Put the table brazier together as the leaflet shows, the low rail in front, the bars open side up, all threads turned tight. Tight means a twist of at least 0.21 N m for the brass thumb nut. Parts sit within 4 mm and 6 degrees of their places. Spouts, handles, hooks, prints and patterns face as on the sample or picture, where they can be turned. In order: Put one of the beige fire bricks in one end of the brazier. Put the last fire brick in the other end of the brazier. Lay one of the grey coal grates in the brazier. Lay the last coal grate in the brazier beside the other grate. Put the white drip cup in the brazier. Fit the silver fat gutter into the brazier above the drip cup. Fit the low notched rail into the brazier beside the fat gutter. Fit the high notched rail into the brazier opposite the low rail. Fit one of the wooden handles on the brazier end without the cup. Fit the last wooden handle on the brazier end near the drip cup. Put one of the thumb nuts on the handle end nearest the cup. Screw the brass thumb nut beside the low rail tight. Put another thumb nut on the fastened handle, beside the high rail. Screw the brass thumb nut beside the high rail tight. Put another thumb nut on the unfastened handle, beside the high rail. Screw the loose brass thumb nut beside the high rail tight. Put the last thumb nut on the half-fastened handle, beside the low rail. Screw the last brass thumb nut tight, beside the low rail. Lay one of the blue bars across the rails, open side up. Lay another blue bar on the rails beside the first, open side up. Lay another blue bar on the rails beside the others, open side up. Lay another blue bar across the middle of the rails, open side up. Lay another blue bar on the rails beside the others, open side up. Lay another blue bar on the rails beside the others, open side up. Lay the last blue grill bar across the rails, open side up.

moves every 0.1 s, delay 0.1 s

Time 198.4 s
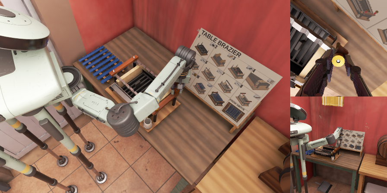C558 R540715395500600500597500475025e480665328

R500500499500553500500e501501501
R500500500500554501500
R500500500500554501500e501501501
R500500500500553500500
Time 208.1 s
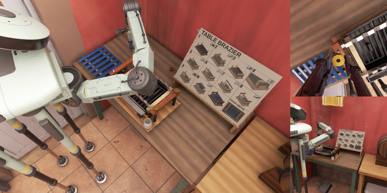C558 R485703456500600500521500402025e497661368

hold
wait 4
R500501500
R499503500
R499505500
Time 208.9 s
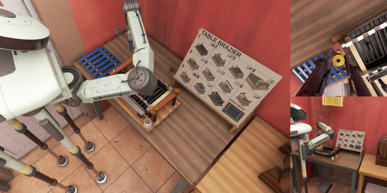C558 R485703456500600500521500402025e497661368

R499506500
R500506499
R500506500
R500505500
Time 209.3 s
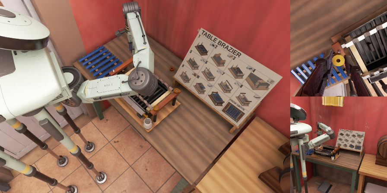C558 R484705456500600500521500402025e497662368

R500506500
R500506500
R500506500
R500505500
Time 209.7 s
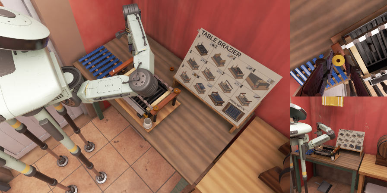C558 R484707456500600500521500402025e498664368

R500505500
R500506500
R500506500
R500505500
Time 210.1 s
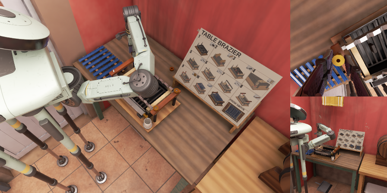C558 R484710456500600500521500402025e498665368

R500505500
R500506500
R500506500
R500506500e499498500
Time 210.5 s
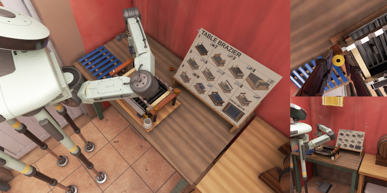C558 R484712456500600500521500402025e499666367

R499505500e499498500
R499503500
R499503500
R500500500500500500500
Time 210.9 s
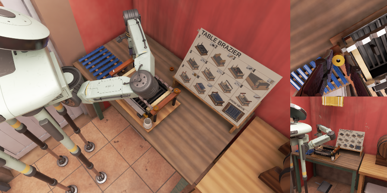C558 R484714455501600500521500402026e499666367

hold
hold
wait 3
R499499501500503500500
R499500501500518501500
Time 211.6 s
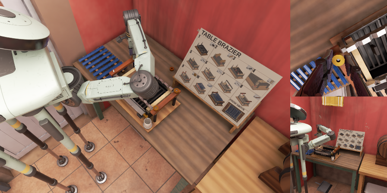C558 R484714455501600500521500402025e499666367

R499500501500535501500e498496500
R499500501500545500500e499497500
R499500501500547500500
R499500501500547500500e500499500
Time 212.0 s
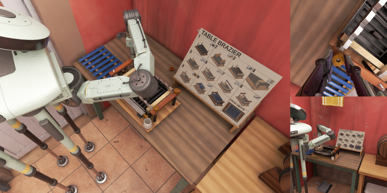C558 R484714456500600500473500404025e498664367

R499500501500548500500
R499500501500547500500
R499500501500541500510
R499500500500506500508
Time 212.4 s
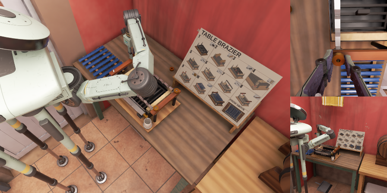C558 R484714456500600500420500440026e497661367

R500500500500468500500
R501500500500446500500
R501500500500441500500e511526504
R500500499500440500500
